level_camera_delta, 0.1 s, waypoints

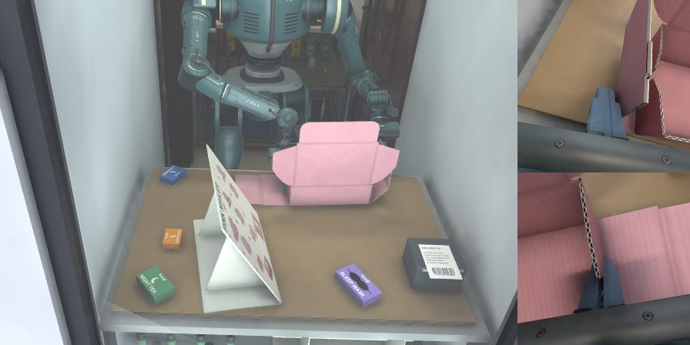R 125 938 1280, 5 87 -49, -100 1 -9, 3. L 421 886 1362, 7 67 -74, -100 2 -8, 0. Base. Camera 1769, 2 57 82, 100 -4 0

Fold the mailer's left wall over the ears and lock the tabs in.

R498516499498499502497 L491465466525500505501 B500500500
